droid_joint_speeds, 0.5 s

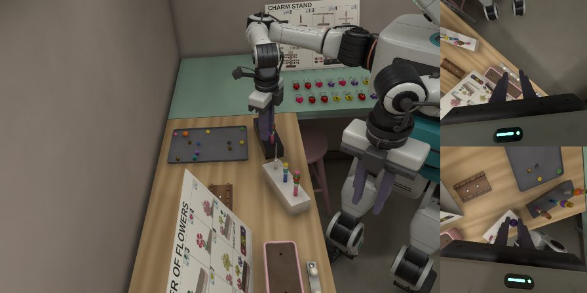R joints 104 83 -90 126 -81 100 -55, 332 -357 169, 0 -1 -100, -99 -16 0, 21. L joints 112 4 -88 57 107 -105 55, 520 20 298, 0 0 -100, 0 100 0, 30. Torso joints 336. Base. Camera 1020 138 864, -53 -54 -66, -66 75 -9

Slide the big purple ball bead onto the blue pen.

[0.20, -0.59, -0.14, -0.15, 0.16, -0.09, 0.44, 1.00, 0.01, -0.01, 0.00, -0.01, 0.00, -0.01, 0.00, 0.76, -0.005, 0.000, 0.000, 0.000]
